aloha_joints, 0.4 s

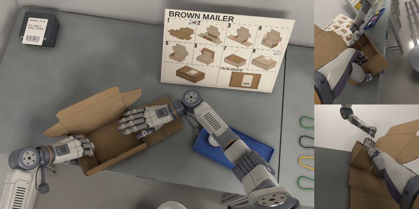R joints 21 15 -29 60 104 -74 -97, 467 -24 4, -10 63 -77, 2 77 64, 28, tips 51 105 74, 26 144 97, 4 153 102, -18 145 98, -40 122 86. L joints 11 42 -25 96 87 -68 -71, 435 194 44, 2 -19 -98, -11 98 -19, 36, tips 15 -22 124, 21 -72 125, 4 -75 125, -12 -70 122, -27 -72 109. Torso joints 840. Camera 129 4 1245, 32 -9 -94, -29 -96 -1
[0.185, 0.730, -0.437, 1.678, 1.519, -1.179, -1.240, 0.38, 0.015, -0.022, 0.124, 0.021, -0.072, 0.125, 0.004, -0.075, 0.125, -0.012, -0.070, 0.122, -0.027, -0.072, 0.109, 0.371, 0.268, -0.502, 1.055, 1.819, -1.297, -1.701, 0.29, 0.051, 0.105, 0.074, 0.026, 0.144, 0.097, 0.004, 0.153, 0.102, -0.018, 0.145, 0.098, -0.040, 0.122, 0.086, 0.840]

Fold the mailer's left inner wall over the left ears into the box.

[0.204, 0.724, -0.444, 1.624, 1.554, -1.221, -1.318, 0.25, 0.015, -0.029, 0.123, 0.021, -0.065, 0.124, 0.004, -0.070, 0.125, -0.012, -0.065, 0.122, -0.027, -0.067, 0.109, 0.378, 0.262, -0.508, 1.029, 1.811, -1.295, -1.700, 0.31, 0.051, 0.104, 0.077, 0.027, 0.143, 0.097, 0.004, 0.153, 0.102, -0.018, 0.145, 0.098, -0.040, 0.119, 0.088, 0.840]
